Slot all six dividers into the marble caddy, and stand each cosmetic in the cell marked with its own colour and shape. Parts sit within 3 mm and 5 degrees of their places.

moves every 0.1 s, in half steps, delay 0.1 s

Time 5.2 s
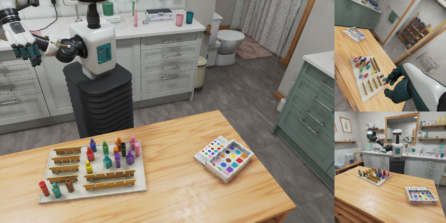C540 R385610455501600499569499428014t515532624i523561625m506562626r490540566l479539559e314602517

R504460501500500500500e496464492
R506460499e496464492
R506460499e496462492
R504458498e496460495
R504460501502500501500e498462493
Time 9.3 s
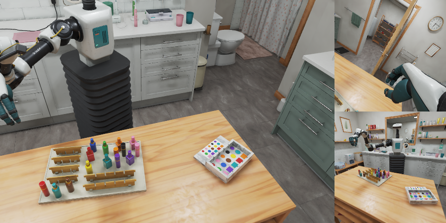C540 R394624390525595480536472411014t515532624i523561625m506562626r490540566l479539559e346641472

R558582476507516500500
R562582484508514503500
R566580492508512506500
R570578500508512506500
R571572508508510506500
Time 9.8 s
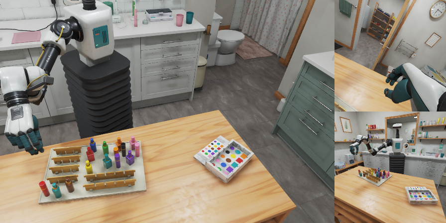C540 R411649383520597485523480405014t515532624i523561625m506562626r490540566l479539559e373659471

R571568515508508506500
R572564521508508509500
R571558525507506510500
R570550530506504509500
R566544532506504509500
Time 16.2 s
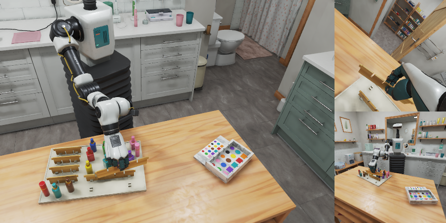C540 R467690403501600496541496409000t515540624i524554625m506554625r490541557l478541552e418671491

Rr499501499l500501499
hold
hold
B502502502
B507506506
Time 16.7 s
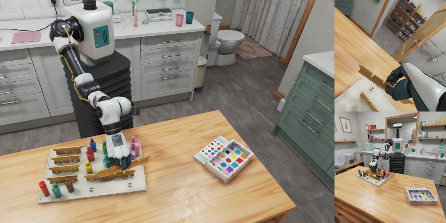C540 R468690404501600497542496410000t515540624i524554625m506554625r490542556l478542551e419671491

B514513513
B522520520
B529526526
B535531531
B539536536
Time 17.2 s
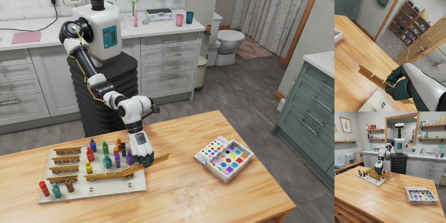C540 R494690408502600496548496413000t515540624i524554625m506554625r490542556l478542551e436671492

B541538538
B542540539
B542540539
B540537538
B538535536
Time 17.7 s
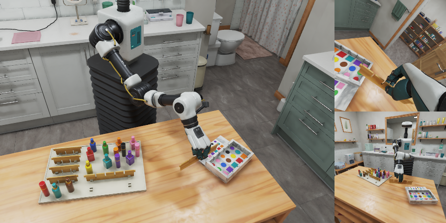C540 R549690420502600497560496420000t515540624i524554625m506554625r490542556l478542551e478671495

B534531531
B529526526
B522520521
B515513514
B507506506
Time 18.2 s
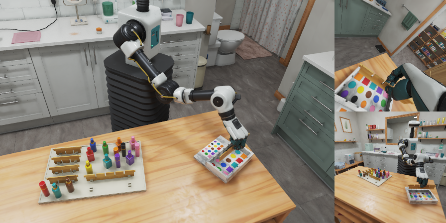C540 R587690435502600497568496427000t515540624i524554625m506554625r490542556l478542551e512671503

hold
hold
hold
R505498504
hold
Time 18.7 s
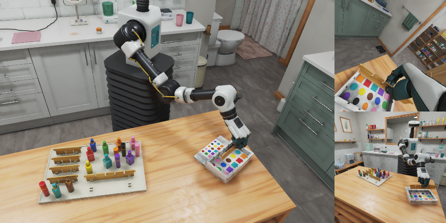C540 R586690435502600497568496427000t515540624i524554625m506554625r490542556l478542551e513671503

hold
hold
hold
hold
hold
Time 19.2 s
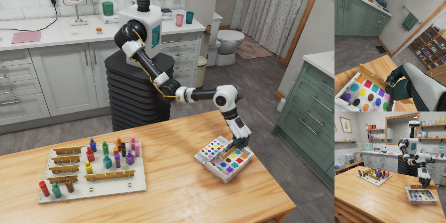C540 R587690435502600497569496427000t515540624i524554625m506554625r490542556l478542551e513671503

hold
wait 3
R500506503
R502518501497498500500
R500536503494498501500
R500546503493498502500
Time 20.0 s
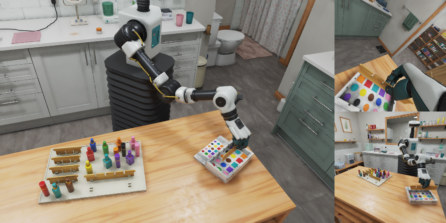C540 R587693435502600496569496428000t515540624i524554625m506554625r490542556l478542551e512672504

R502546504493498502500
R500538503494498501500
R499524504
R498514503497498500500
hold
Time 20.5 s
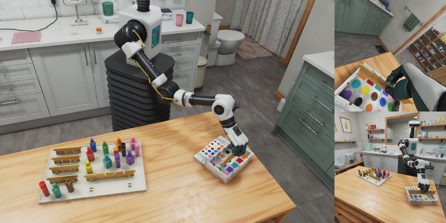C540 R588703435501600492570494429000t515540624i524554625m506554625r490542556l478542551e511675506

R499500502
hold
hold
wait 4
R498502503
R498506503500502500500
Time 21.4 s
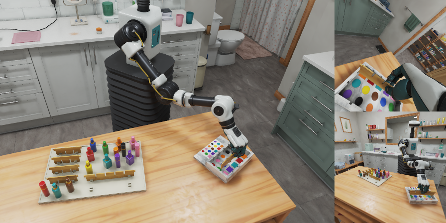C540 R588704435501600491571493430000t515540624i524554625m506554625r490542556l478542551e510676506

R499508504
R501504506501500498500
R499506504502500497500
R499508502502500497500
R497512500504500495500
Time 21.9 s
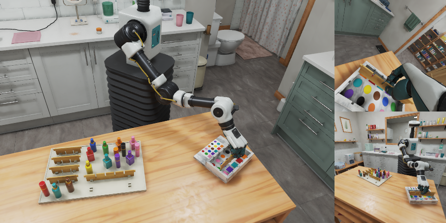C540 R588707435502600492570493429000t515540624i524554625m506554625r490542556l478542551e510676506

R497518500504500495500
R496520502
R499520504
R499514504
R500506503
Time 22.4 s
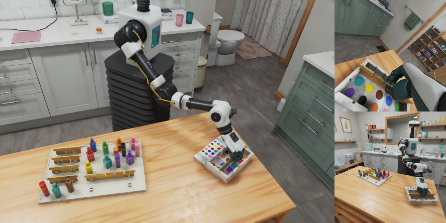C540 R587712435504600494570493429000t515540624i524554625m506554625r490542556l478542551e508678506

hold
R499496502
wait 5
Rt500508497i499497499m500496498
R499498504t501500500i500499500m500499500
Rt500498500i500502500m500502500
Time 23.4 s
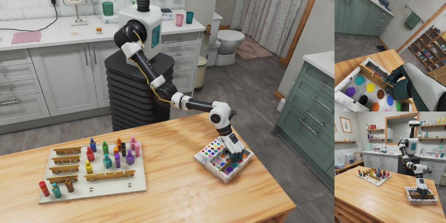C540 R587713435504600494570493429000t515539624i523554625m506554625r490542556l478542551e508678506

R499494504t500496500i500504500m500504500
R499480504t500494500i500506500m500507500r500499502l500499501
R499458502497504498500i500505500m500506500r500498506l500500503
R492428494495508494500t500497500r500499505l500499504
R479410484493510492500l501498506
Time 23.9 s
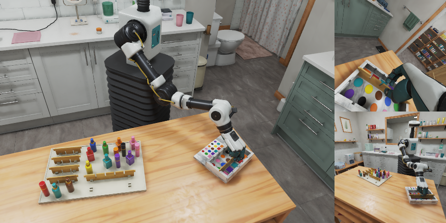C540 R587708435505600493568492428013t515533624i524560625m506561625r490540560l478541553e508678506

R461416466492512491500r500500502
R447440453493512492500r500500502l501500502
R452468457494508495500r500500502l500500502
R466484469495504496500r500500502
R484496488498502499500r500500502
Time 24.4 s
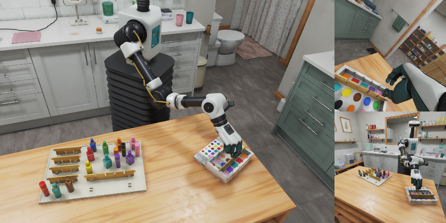C540 R578693425511599486561483423014t515532624i524561625m506562625r490541563l478540558e503678501

Rr500500502l501500501
hold
hold
hold
B498499497
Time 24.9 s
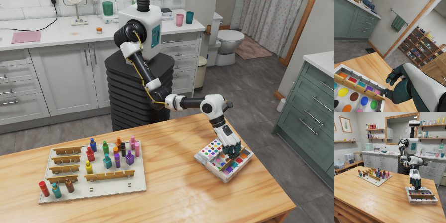C540 R577693424511598486561483422014t515532624i524561625m506562625r490541565l479539560e501679500

B493497486
B485495471
B478493457
B471491445
B466489436
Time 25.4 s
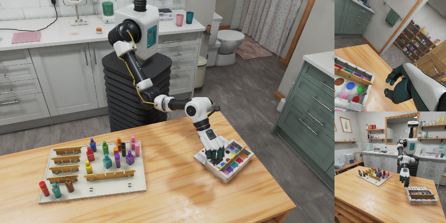C540 R553693416509598485553483417014t515532624i524561625m506562625r490541565l479539560e488679499

B462489429
B462489428
R505496504 B462489428
B465489432
B469490440
